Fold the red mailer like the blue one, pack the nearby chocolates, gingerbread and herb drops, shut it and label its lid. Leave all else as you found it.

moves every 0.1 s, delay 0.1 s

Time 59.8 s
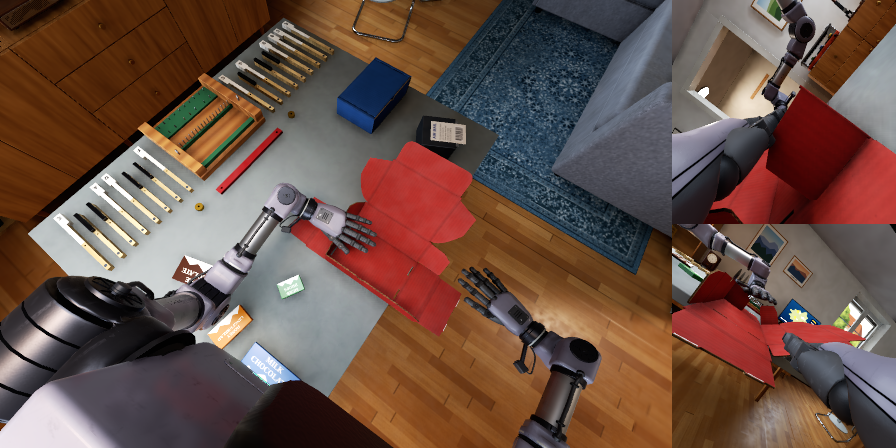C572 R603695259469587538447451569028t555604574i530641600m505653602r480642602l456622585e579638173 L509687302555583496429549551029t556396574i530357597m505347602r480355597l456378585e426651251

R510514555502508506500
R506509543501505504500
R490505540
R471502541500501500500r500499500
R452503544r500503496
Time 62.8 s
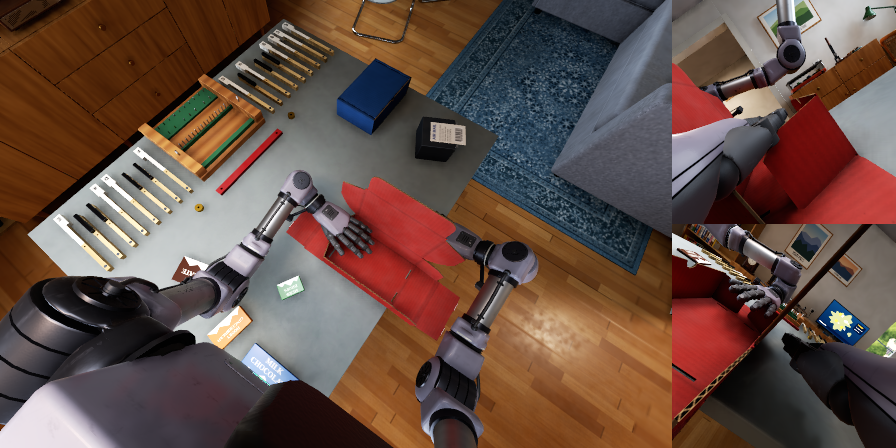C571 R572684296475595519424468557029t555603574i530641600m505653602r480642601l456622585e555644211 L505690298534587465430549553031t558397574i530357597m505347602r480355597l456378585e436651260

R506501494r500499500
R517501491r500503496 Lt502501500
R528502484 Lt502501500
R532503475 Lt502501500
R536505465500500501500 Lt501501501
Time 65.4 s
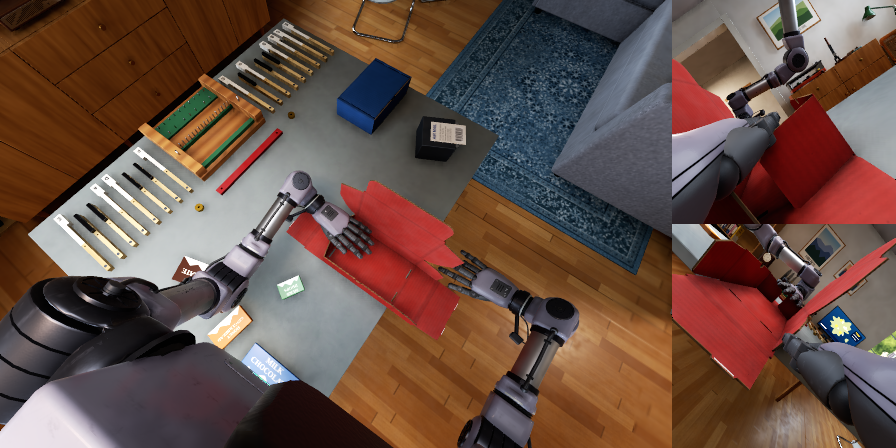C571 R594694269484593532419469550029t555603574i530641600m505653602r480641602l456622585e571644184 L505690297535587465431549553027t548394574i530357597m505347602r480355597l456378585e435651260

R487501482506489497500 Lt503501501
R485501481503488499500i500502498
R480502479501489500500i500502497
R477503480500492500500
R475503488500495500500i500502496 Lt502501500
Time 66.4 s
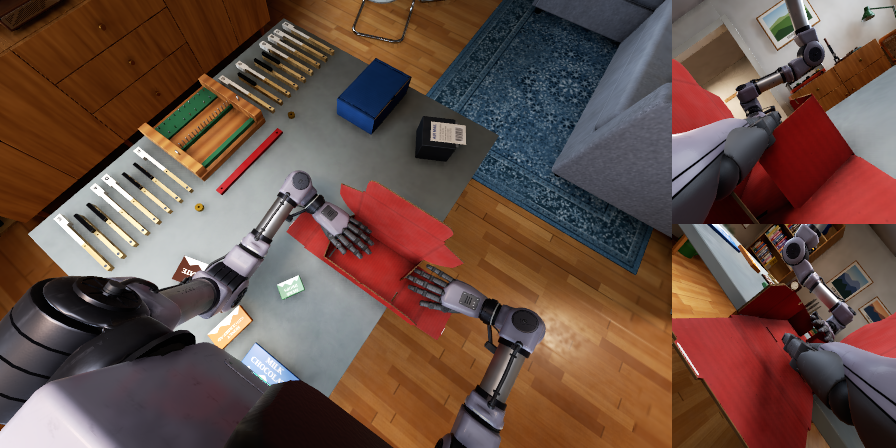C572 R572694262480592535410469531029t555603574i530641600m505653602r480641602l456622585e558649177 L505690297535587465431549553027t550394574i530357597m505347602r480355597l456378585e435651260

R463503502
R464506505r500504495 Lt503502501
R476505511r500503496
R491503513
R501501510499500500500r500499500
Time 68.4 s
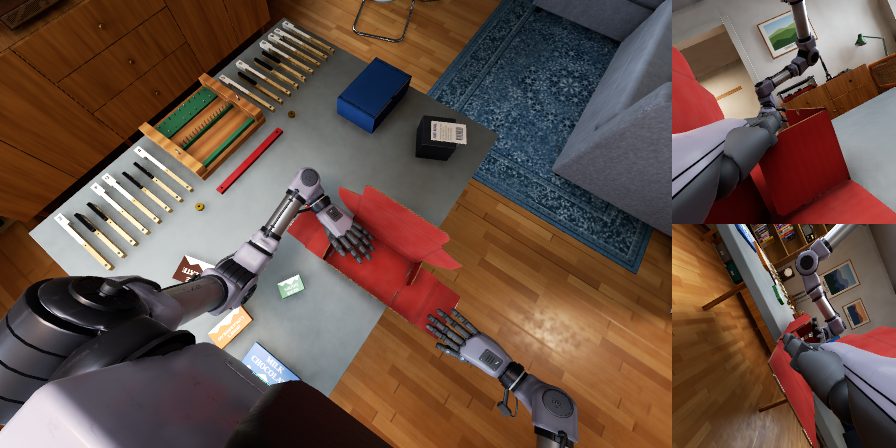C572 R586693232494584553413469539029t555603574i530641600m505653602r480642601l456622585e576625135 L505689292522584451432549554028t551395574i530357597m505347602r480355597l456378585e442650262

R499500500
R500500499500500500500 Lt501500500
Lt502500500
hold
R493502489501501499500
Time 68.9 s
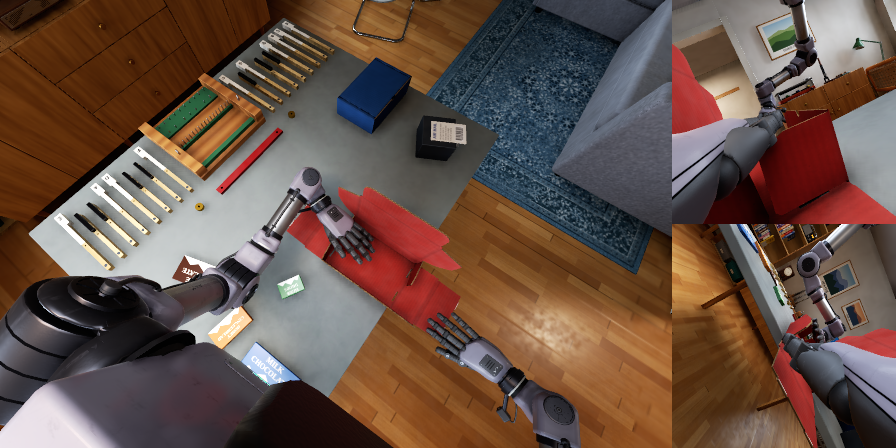C572 R586692232494584554413469538029t555603574i530641600m505653602r480642601l456622585e576625135 L505688292522584451432549555028t553395574i530357597m505347602r480355597l456378585e442650262

R478504470503502499500 Lt499500500
R467505457504503498500 Lt501500500
R470504463504503498500 Lt501500500
R474504481503502499500 Lt502501500
R472504503r500499500 Lt501501500
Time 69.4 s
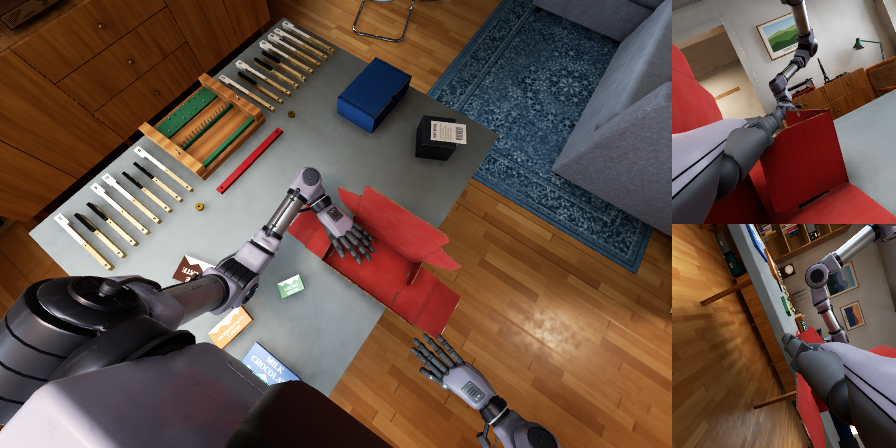C572 R573694218499581559414469541029t555603574i530641600m505653602r480642601l456622585e575612122 L505688292522584450432550555029t554395574i530357597m505347602r480355597l456378585e442650262

R471503517r500503496
R476502520
R490500519 Lt502501500
R503497521 Lt503501500
R513495526 Lt503501500
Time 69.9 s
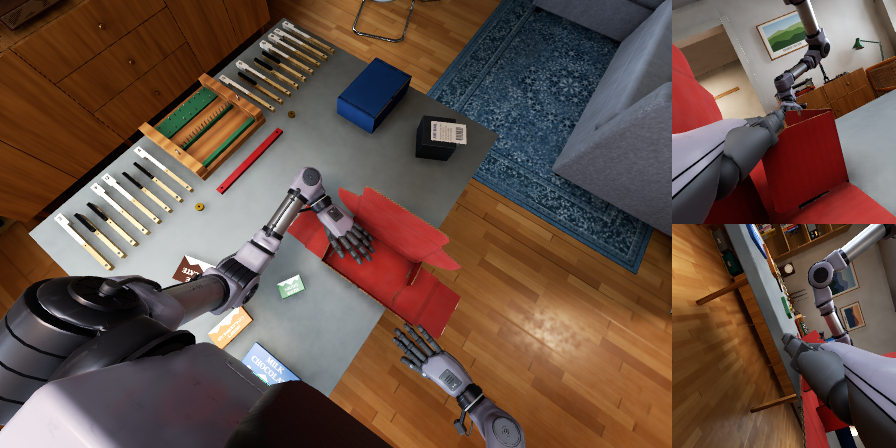C572 R564695228499581559414469540029t555603574i530641600m505653602r480642602l456622585e561625125 L505688292521584450432549555030t556397574i530357597m505347602r480355597l456378585e442650262

R519492530500499500500 Lt503501500
R520489533500498500500r500504495
R518489534501496499500r500504494 Lt497499500
R511491535503493497500r500504494 Lt496499500
R501494536506490494500r500504494 Lt498499500
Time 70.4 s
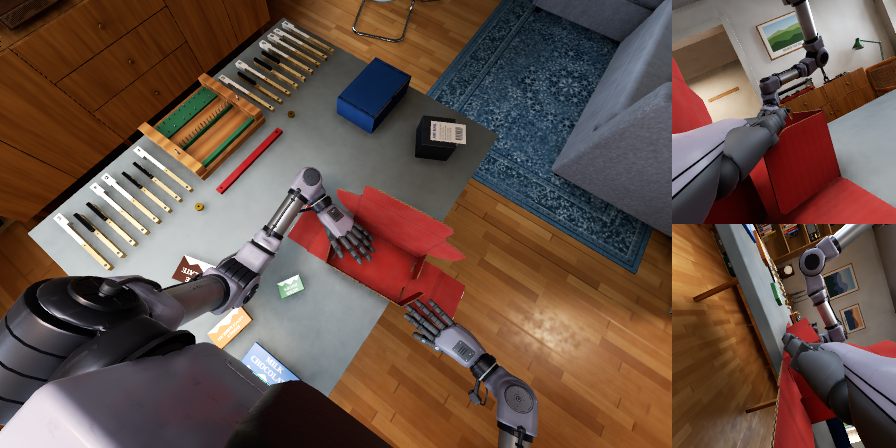C572 R572691243496580560412469536029t555603574i530641600m505653602r480642601l456622585e562634137 L505688292521584451432549555030t557397574i530357597m505347602r480355597l456378585e442650262

R493495536508488492500r500500499
R488495534509487492500r500499500
R485496531508486493500r500499500
R483497528507486495500r500504495 Lt499500500
R480498524505486496500i500502497
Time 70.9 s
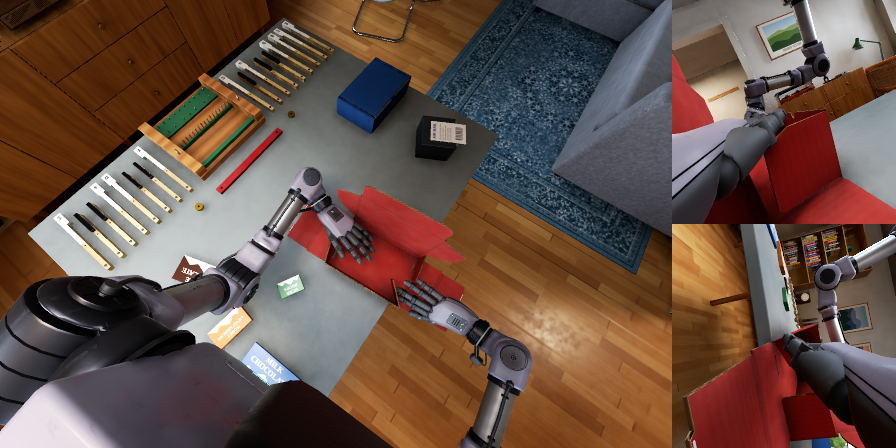C572 R566687263489570570403478507029t555603574i530641600m505653602r481639604l456622585e554648162 L505688292521584451432549555029t555396574i530357597m505347602r480355597l456378585e442650262

R477499517502487498500i500502496 Lt499499500
R475499513500487499500i500503496
R476500509499487500500i500504494
R482501504499490500500 Lt500500501
R488501501500493500500t502500500i501504493 Lt501501501
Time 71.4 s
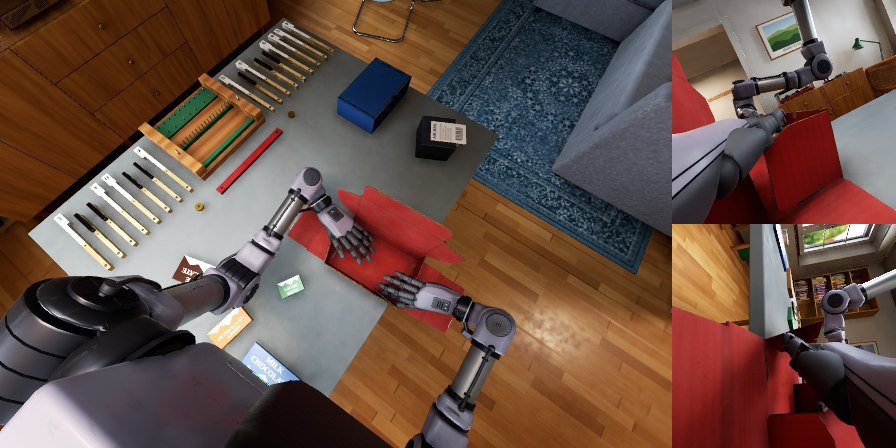C572 R554687269475569568403479485029t556603574i530641600m505653602r480641602l456622585e545652177 L505688292521584451432549555029t555396574i530357597m505347602r480355597l456378585e442650262

R495501498500498500500t499501500i501504493
R505501496500503500500i501504493
R516500493500509500500i501504492 Lt501500500
R526500488499514500500t501500500i501504492 Lt500500499
R530501479498517501500 Lt501500499
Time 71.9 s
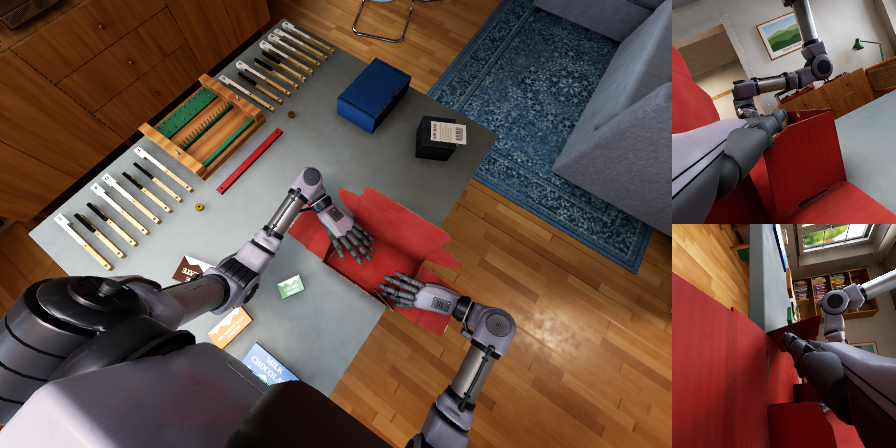C572 R559687268480569569402479493030t556604574i530644594m505653602r480641602l456622585e548651172 L505688292521584450432549555030t557397575i530357597m505347602r480355597l456378585e442650262

R531503469496519502500i501504492 Lt497499500
R527504464494518503500t499500500i500501498 Lt495498500
R519504467492517505500t499500500i500499502 Lt499500500
R517503471491515508500t499500500i499497507 Lt502501500
R523504473488513511500i500497506 Lt503501500
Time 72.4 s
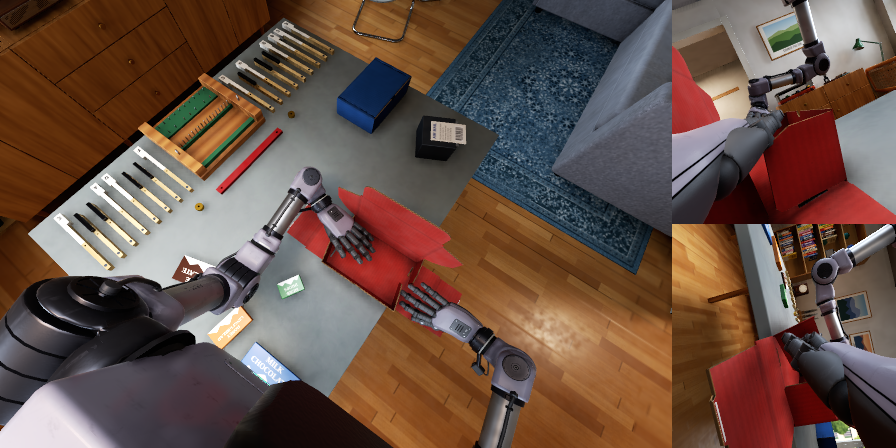C572 R572689253495577564407473526031t556604574i531646592m505653602r480641602l456622585e560642149 L505688292521584450432549555029t554395574i530357597m505347602r480355597l456378585e442650262

R531505470486511514500i500498505 L499510495494499503500
R535508465485510516500 L498510495496498502500t502501500
R530510463486509517500 L498510496498497501500
R516509471488509517500 L499509498499496499500
R507510475491509517500 L498508499501496498500
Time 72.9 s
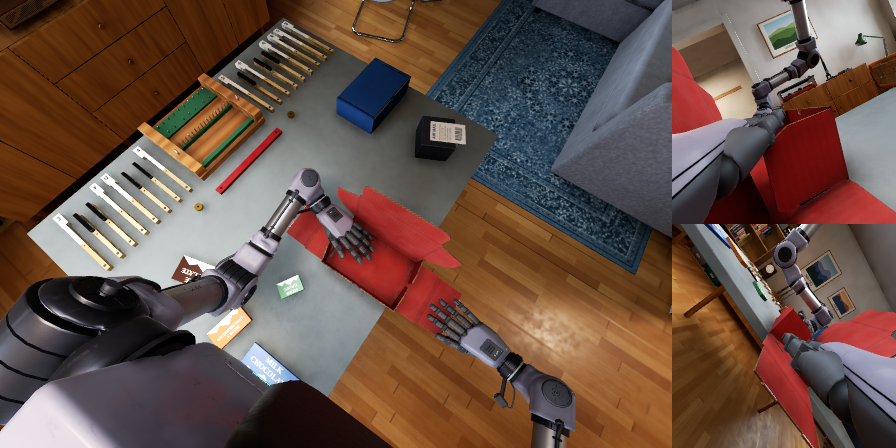C572 R586693236482587545424459550030t556604574i530644597m505653602r480641602l456622585e575630142 L505689293525585454431549554029t556396574i530357597m505347602r480355597l456378585e440650261

R509512475494509516500 L500506501502495497500
R520516471496509516500 L501505502501496497500t502501500
R528521469498509516500 Lt502501500
R527519475500508513500 L499503501499499500500t502501500
R515511487501504507500 Lt498499500
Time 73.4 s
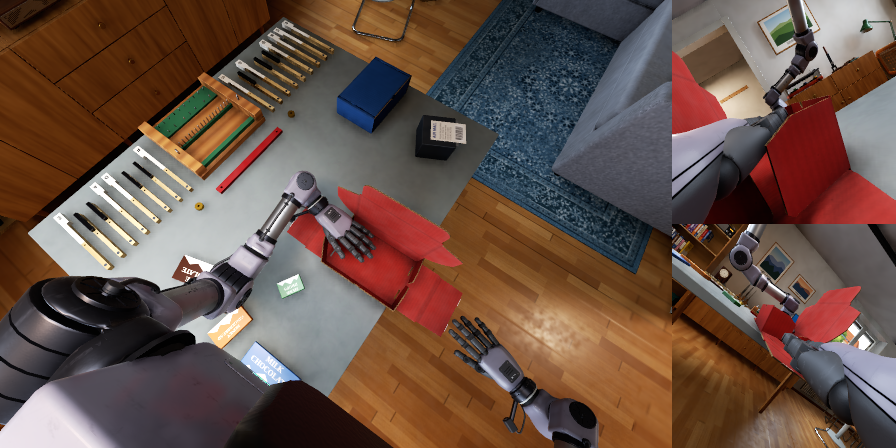C572 R596700223465583544447444563030t556604574i530644597m505653602r480641602l456622585e579628144 L506690294531586459431550553031t558398574i530357597m505347602r480355597l456378585e438651260

R503504496500501502500
hold
hold
hold
hold
R500500502
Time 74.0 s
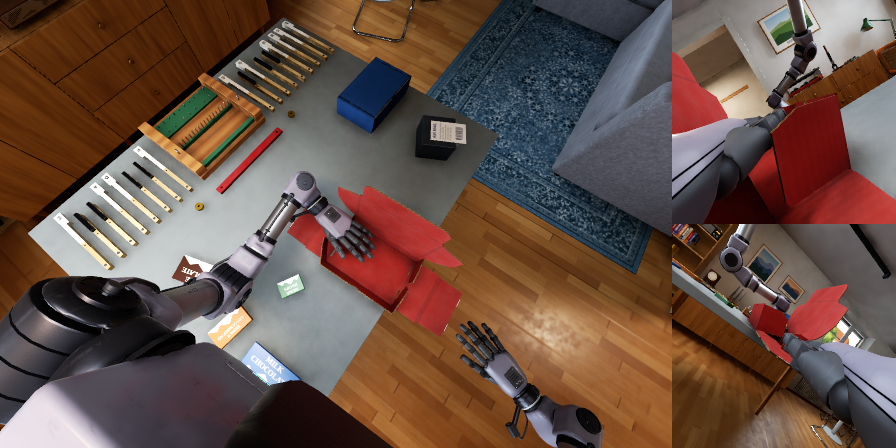C572 R596701222464582545449443564030t556604574i530644597m505653602r480641602l456622585e580629145 L506690294531586459431550553030t556396574i530357597m505347602r480355597l456378585e438651260

R500500503
hold
hold
hold
R500476507501494494500
R498454515503488489500
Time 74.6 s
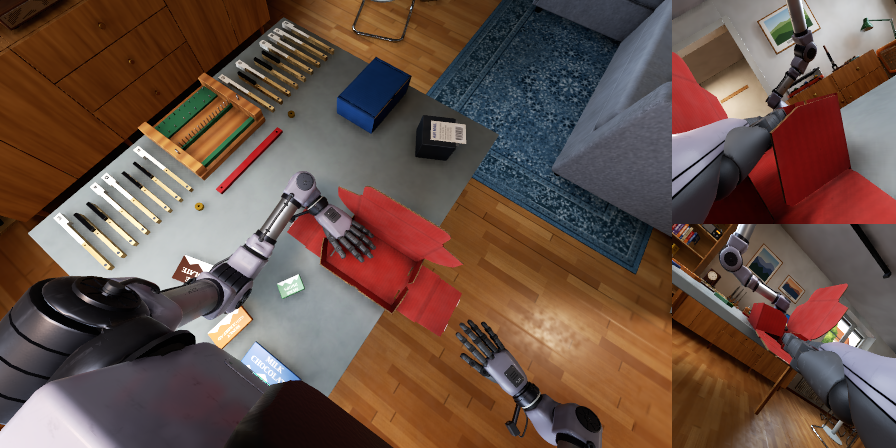C572 R596701223464582545448443564030t556604574i530644597m505653602r480642602l456622585e581628144 L506690294531586459431550553030t556396574i530357597m505347602r480355597l456378585e438651260

R494450523503487488500
R486463530503489491500
R472478537504492494500
R459488542504493496500
R447493543504495498500
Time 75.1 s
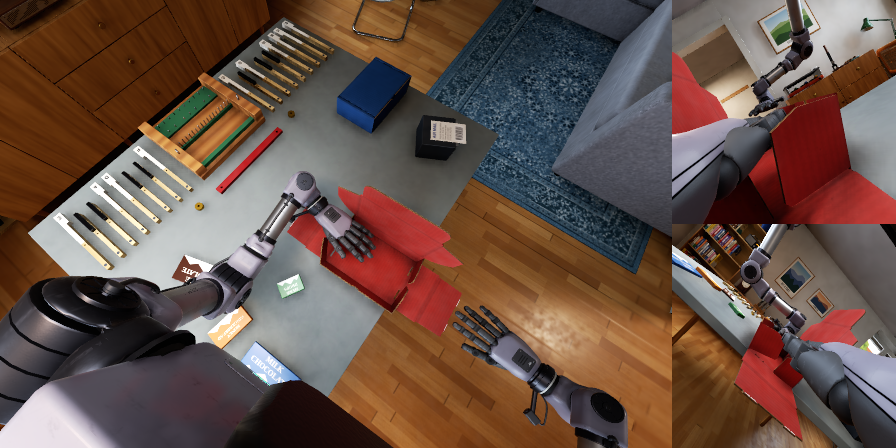C572 R589682237470585543428450548030t556604574i530644597m505653602r480642602l456622585e581628144 L506690294531586459431550553030t556396574i530357597m505347602r480355597l456378585e438651260

R440492545504495498500 L498502499497500502500
R440492543504496498500 L499501499495501503500
R445493538503497499500 L499500499494503504500
R455498530502498500500 L498499498492505505500
R465503523 L498499495491505507500
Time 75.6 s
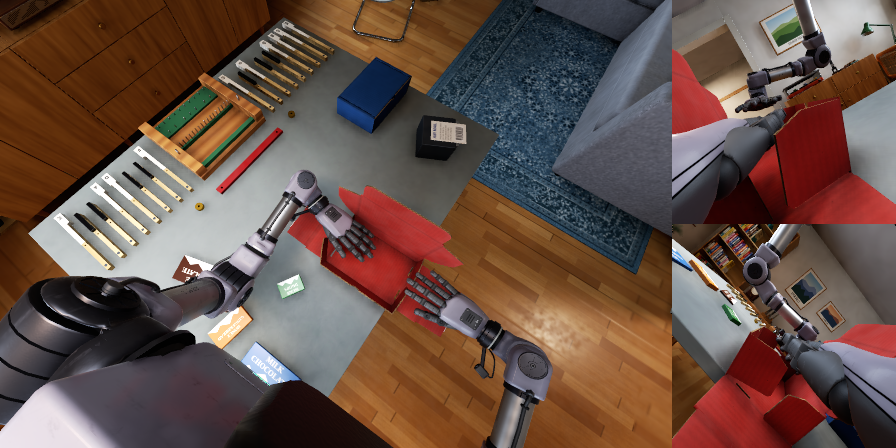C572 R559678258469583546423450540030t556604574i530644597m505653602r480642602l456622585e554647160 L506689294527585455431550553029t556396574i530357597m505347602r480355597l456378585e440650261

R477509516 L498500494491505507500
R486512510 L498501493492504506500
R494513506
R498512504
R501510502 L500504497496501502500
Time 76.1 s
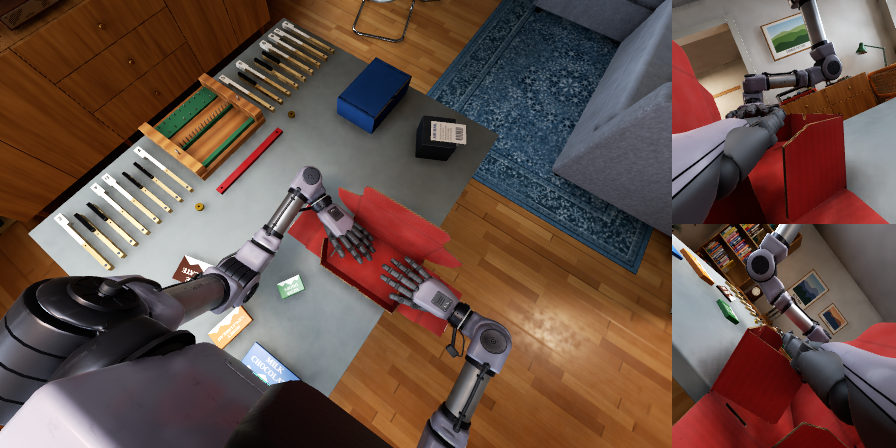C572 R550683265469583546423450539030t556604574i530644597m505653602r480642602l456622585e542651169 L504687292519583447431550553029t556396574i530357597m505347602r480355597l456378585e443650263

R503508503500500499500t501500500
R503508503t502500500 L499504497497501502500
R502508503
R501508503
R502508503t502499500
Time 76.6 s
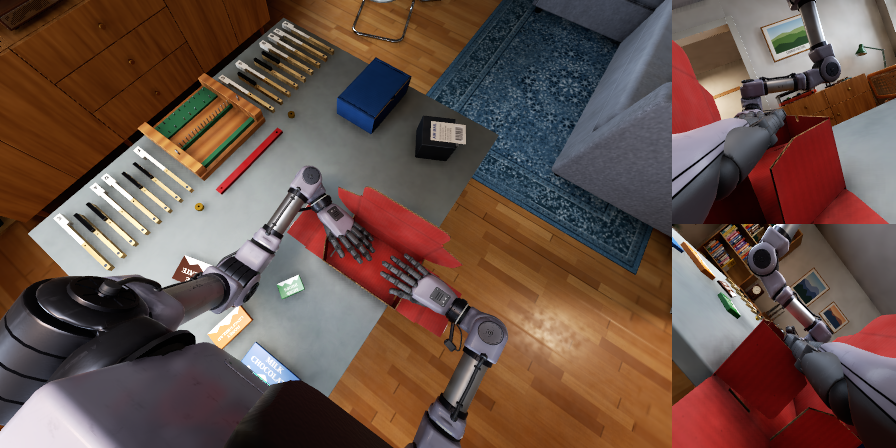C572 R551686268469583546423450539028t552605574i530644597m505653602r480642601l456622585e542652172 L504687292519582447431550553029t556396574i530357597m505347602r480355597l456378585e442650263

R503508502
R503508502t505498500
R501507500t508497500
Rt509497500
R500506497501500499500
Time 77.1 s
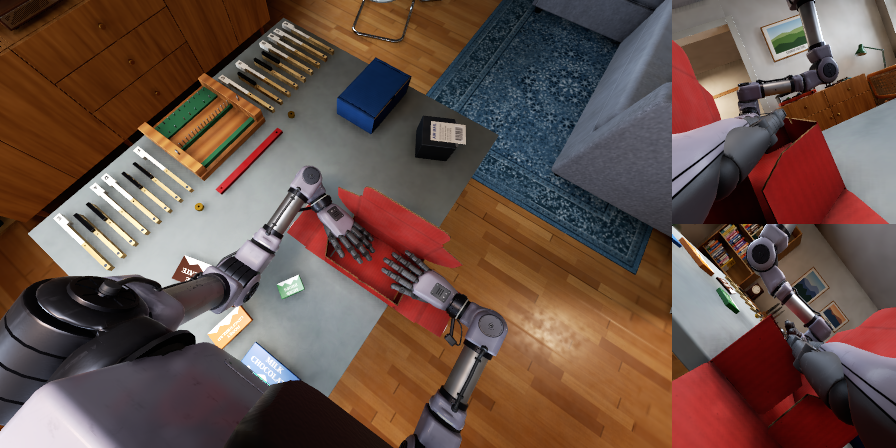C572 R552687270469583545423450539028t552605574i530644597m505653602r480642601l456622585e543652175 L504687292519582447431550553029t556396574i530357597m505347602r480355597l456378585e442650263

Rt509496501
Rt508496501
hold
Rt508496500 L497503496498499501500
Rt509496500r500499500 L495503496500498500500
Rt509496500r500503496 L494502497501498499500
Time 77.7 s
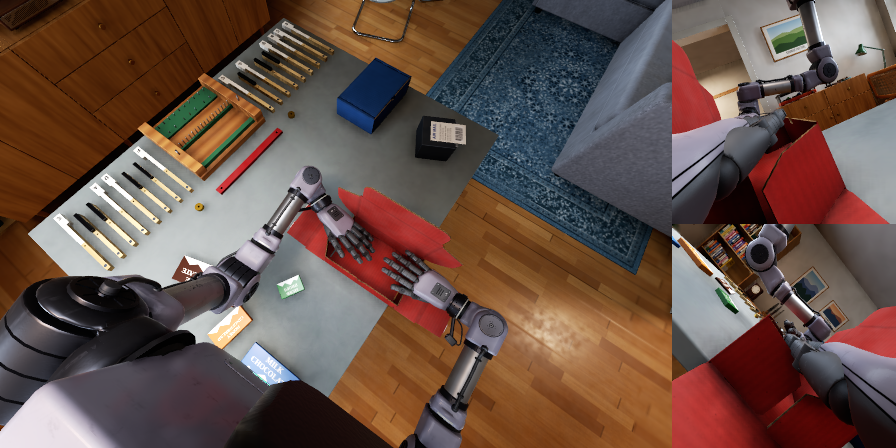C572 R552687270469584545423450540029t553605574i530644597m505653602r480642601l456622585e543652175 L504687291520583448431550552029t556396574i530357597m505347602r480355597l456378585e441650262

Rt508497501 L494502498502498498500
L496501500503497497500
Rt508497500 L498501501504496497500
Rt510496500 L500502503505496496500
Rt511495500 L500505503506495495500
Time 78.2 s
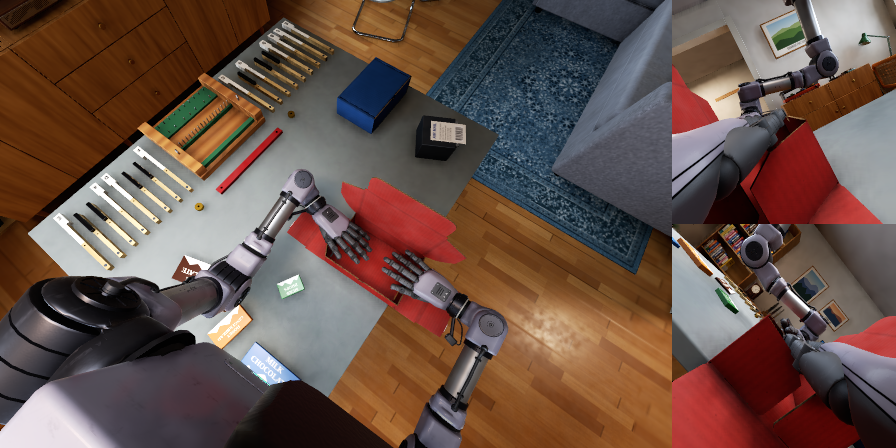C572 R552687270469584545423450540029t554605574i530644597m505653602r480642601l456622585e543652175 L503688292527585454431550552029t556396574i530357597m505347602r480355597l456378585e436651260

L501507503506495495500
L501509502506495495500l500501501
L500509502506496496500t499500500
R499507496t509496500 L499510500504497497500
Rt508497500 L500510497t499500501
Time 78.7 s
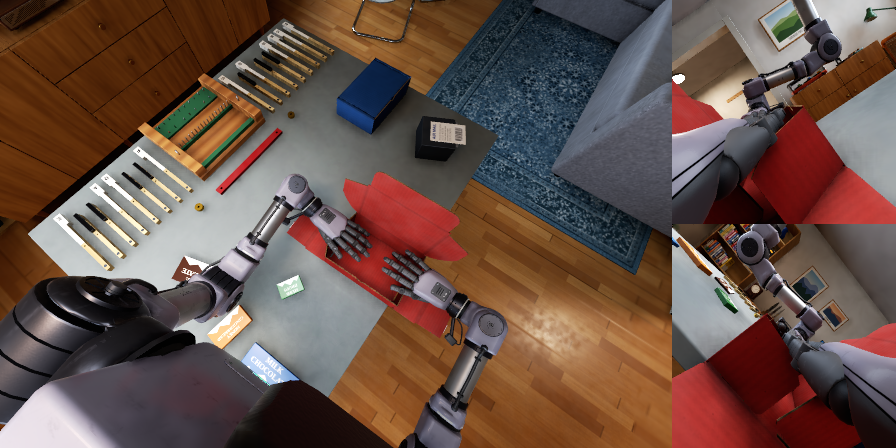C572 R552687270469584545423450540030t556604574i530644597m505653602r480642601l456622585e543652175 L504689295536587467430549552029t555396573i530357597m505347602r480355597l456378586e432651257

L501510494500499498500
Rt508496500 L504510492l500499499
L505510491
Rt507496501 L504510492t500501502
Rt509496501
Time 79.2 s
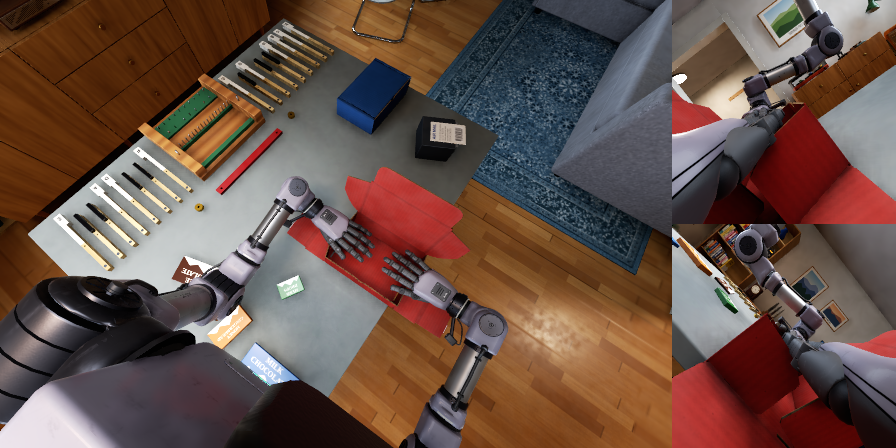C571 R552687270468584545423450540030t556604574i530644597m505653602r480642601l456622585e543652175 L506689295537587468430549552029t554395574i530357597m505347602r480355597l456378585e434651255

Rt510495501 Lt501501502
Rt509496500 Lt501501501
Rt507497500
Rt507497500 Lt501501501
R499503497
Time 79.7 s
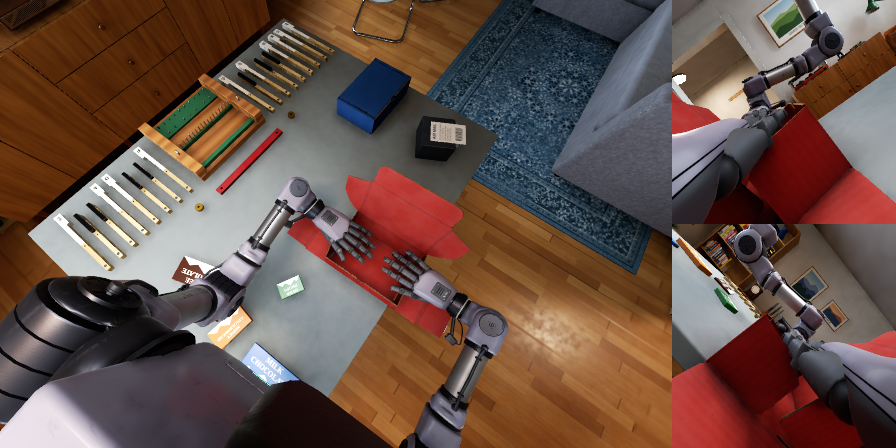C572 R552687270468584545423450540030t557604574i530644597m505653602r480642601l456622585e543652175 L506689294537587468430549552029t555396575i530357597m505347602r480355597l456378585e434651255

R499498499t506497501r500499500 Lt501501500l500501501
R501492499r500503496 Lt499500500
R504486496t503498500
R514486485t497502500 L498511494499501499500t501500501
R527491472499501501500t494503499 L498511493498502500500t501500501
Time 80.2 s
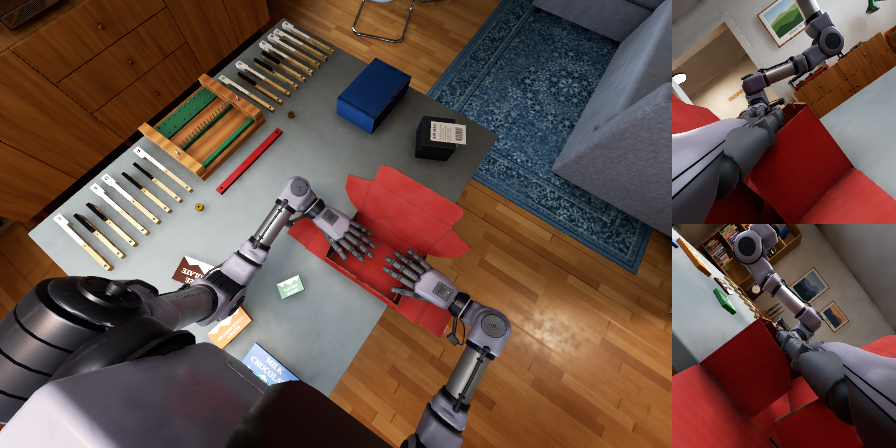C572 R553683270469583546423450539033t562601575i530644597m505653602r480641602l456622585e547651172 L506689294537587468430549552029t554396574i530357597m505347602r480355597l456378586e435651256

R542497457497502501500 L498511492496502500500t502501501
R551500448497503502500 L498511492495503501500t502501501l500500499
R552502446497503502500 L497512490495503502500t503502500
R550504447496504503500 L496512489495503502500t503502500
R543506453496505504500 L496512490496502502500t503501500l500500501
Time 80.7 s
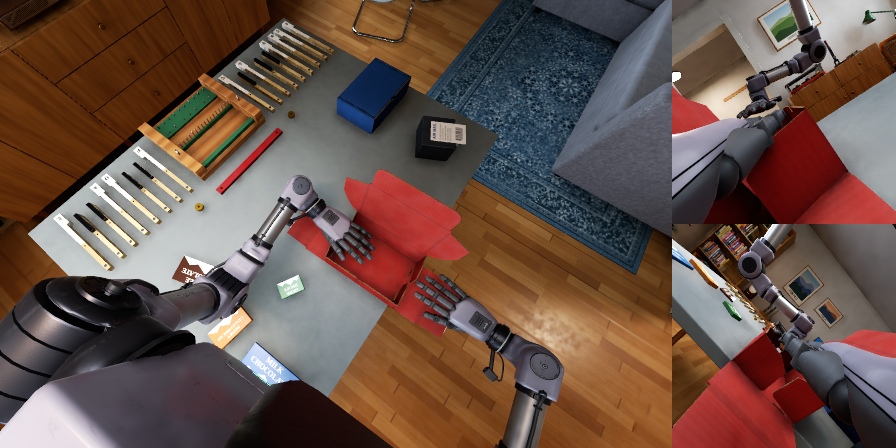C572 R576682248469585543426450545030t556604574i530644597m505653602r480642601l456622585e575634148 L506689292532587462430549552029t554396575i530357597m505347602r480355597l456379585e436651257

R536509459496506505500 Lt501500500l500499500
R532514465496506506500 Lt502501500l500500501
R530521469496507507500 L497512494t503501500
R525525474497508507500
R517527479498507506500 Lt504502501
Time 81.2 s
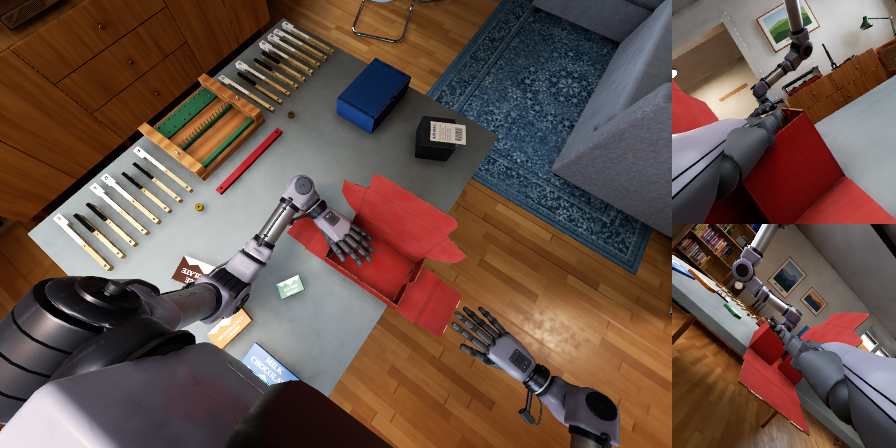C572 R595689230465584542437446556030t556604574i530644597m505653602r480642601l456622585e583625144 L505690292530587460431549553029t555396574i530357597m505347602r480355597l456378585e437651256

R509528486498506505500 Lt503502501
R505530490499506504500 Lt504502501
R502523493499504503500 Lt503502500l500500499
R500512495 Lt502501500
R500503498
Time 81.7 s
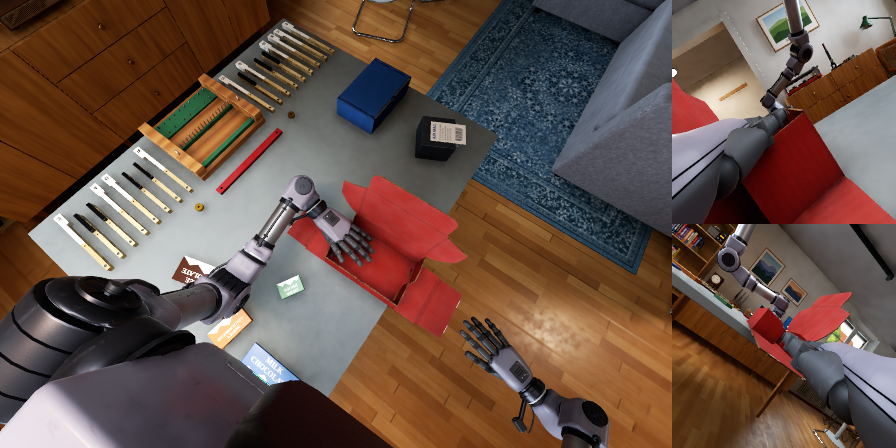C572 R599701225462581544447442562030t556604574i530644597m505653602r480642601l456622585e581631150 L505690292530587460430548553031t558397574i530357597m505347602r480355597l456378585e437651256

Lt497499501l500500501
Lt501501501l500500501
Rr500499500
Rr500503496
R500500496
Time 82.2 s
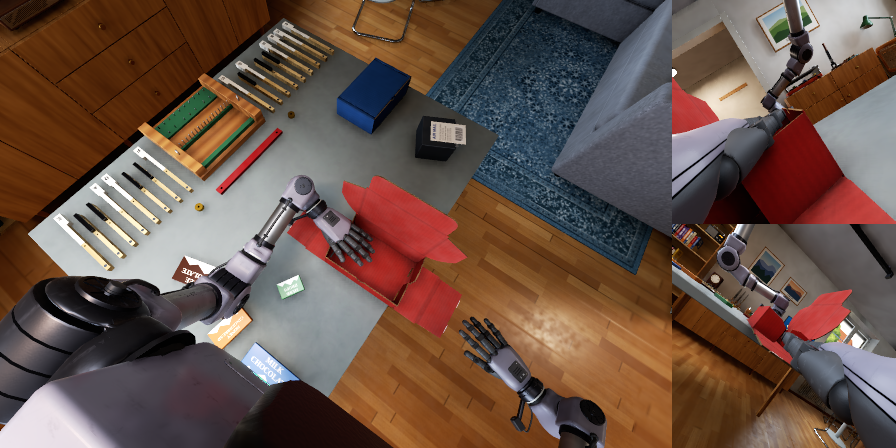C572 R599701225463582544447443562030t556604574i530644597m505653602r480640603l456622585e581631150 L505690292530587460430548553029t555396575i530357597m505347602r480355597l456378585e437651256

R500501495 Lt503501500
hold
hold
R499500498 Lt503502500
R499501498 Lt504502500
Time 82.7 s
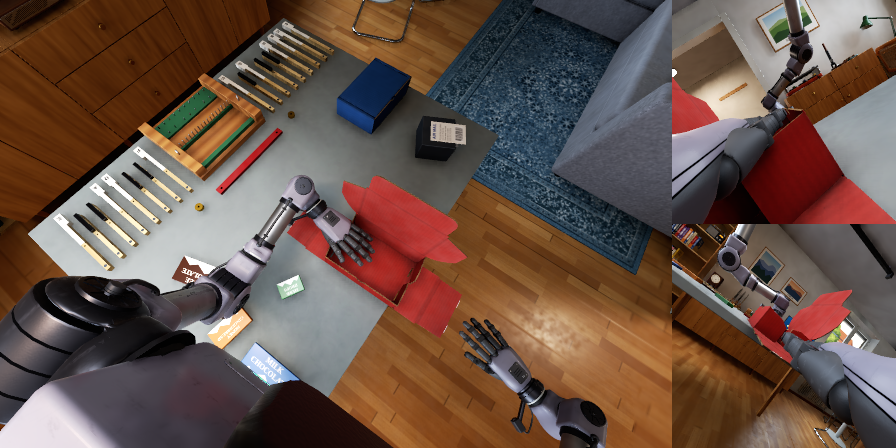C572 R599702224463582544447443562030t556604574i530644597m505653602r480642601l456622585e581630149 L505690292530587460430548553029t556396574i530357597m505347602r480355597l456378585e437651256

R501515497501501500500 L497512493497500500500t503501500l500501500
R501532496502503501500 L497512492496500500500t502501500
R492534502503504502500 L496512492496500500500l500500499
R482523510502503502500 L496512492496501501500
R478515513502503502500 Ll500499499
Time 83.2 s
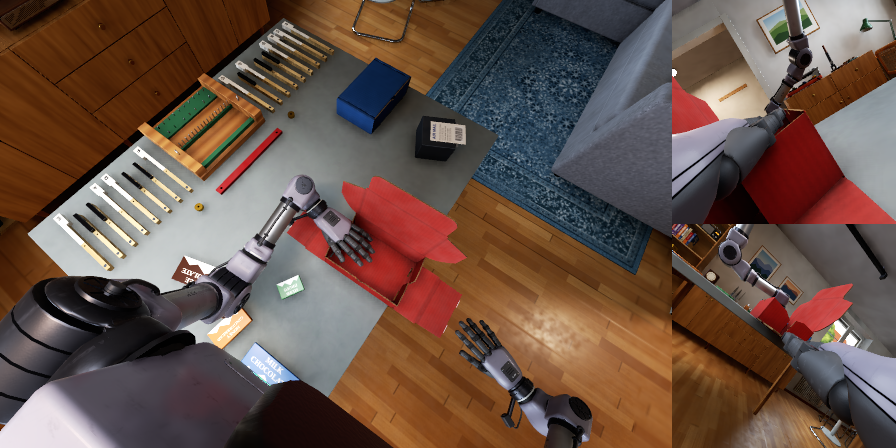C572 R598712225463579548451439562030t556604574i530644597m505653602r480642601l456622585e578636159 L505690291529586459431549553029t555396574i530357597m505347602r480355597l456378585e438651257

R480512511502503502500 L497512491t502501501l500499498
R485502506 Lt503502501
R489489501499500500500 Lt502501501l500500501
R493481498498498498500 Lt503502501l500501502
R495478498498497498500
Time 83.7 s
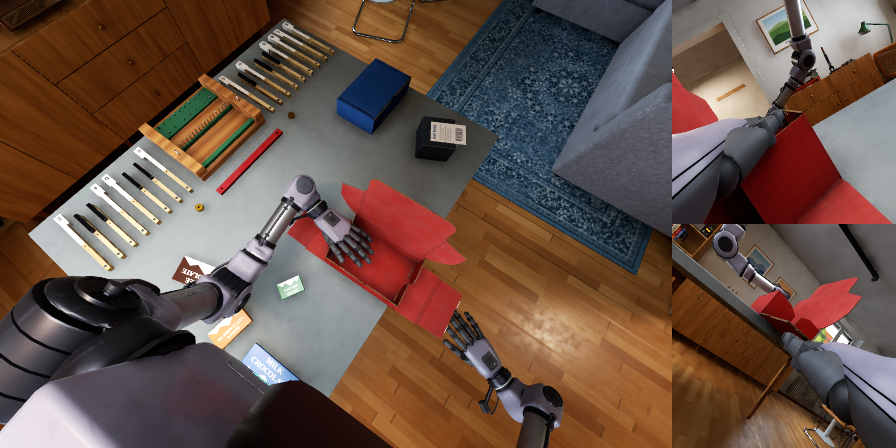C572 R590712230463578550453438563030t556604574i530644597m505653602r480642601l456622585e573638154 L505690291528586458431549553029t555396574i530357597m505347602r480355597l455377583e438651257

R495468502497496497500
R495456504495495496500 L497512493l500501502
R494453505495493497500 Lt503501500
R492457508497493499500 Lt502501500l500501501
R488464512500492500500 Lt502501500
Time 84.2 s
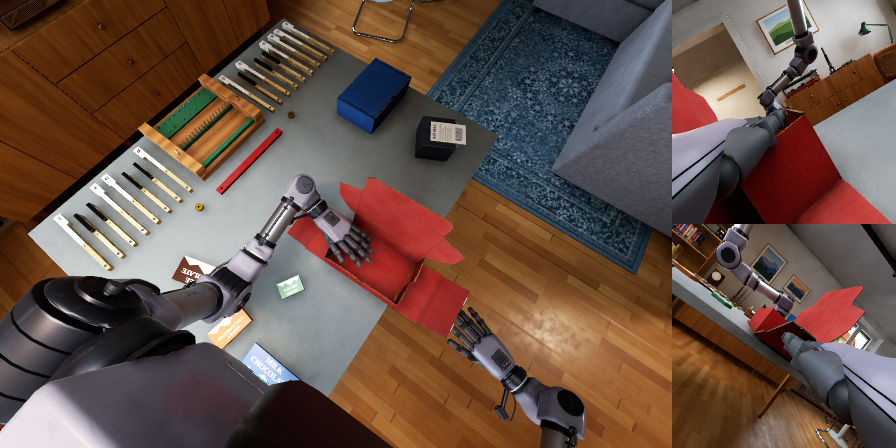C572 R587693232463584540444446562029t556604574i530644597m505652604r480642601l456622585e578629143 L504689291528586457431549553030t556396575i530357597m505347602r480355597l456378586e438651257

R484471515501491500500r500499500 L498512493497499500500t502501500
R482475518500491500500m500502497r500503496 Lt502500500
R482478518499492499500
R481480518498492497500m500503497 Ll500500501
R481482517496492495500
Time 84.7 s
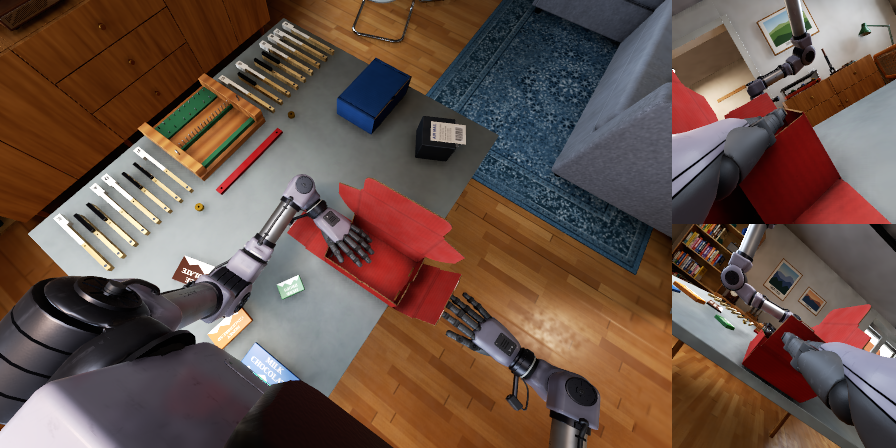C572 R579679241459585534434447554029t556604574i530644597m505652602r480641602l456622585e577632147 L504690291528586457431549553029t556396574i530357597m505347602r480355597l456379586e437651257

R481486516495494495500 Ll501500500
R482488515496495495500 Ll500499499
R482492513497497495500 Lt502501501l500498498
R483494513497498496500 Ll500499499
R488497508498499497500
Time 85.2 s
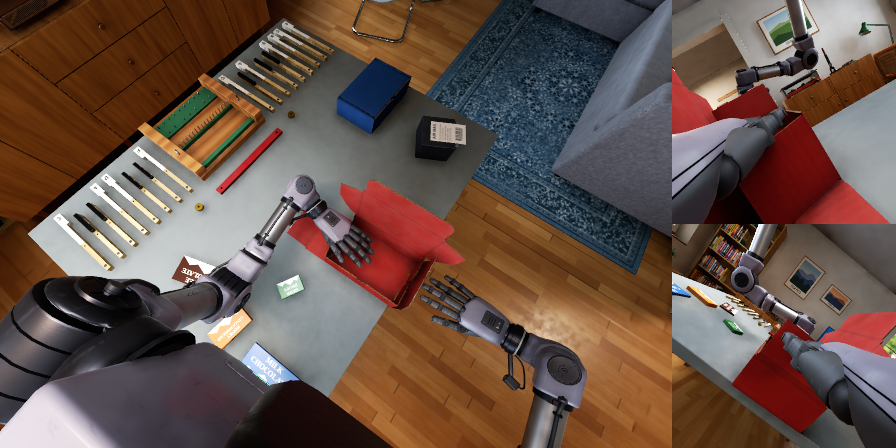C572 R570673250465590524425457551030t556604574i530644597m505655601r480642601l456622585e569641157 L505690291528586457431549553029t557396574i530357597m505347602r480355597l455376584e437651257

R495499503 Lt502502501l501501501
Rm500499500 Lt501501501l501502502
Ll500501500
Ll500501500
Rm500500501
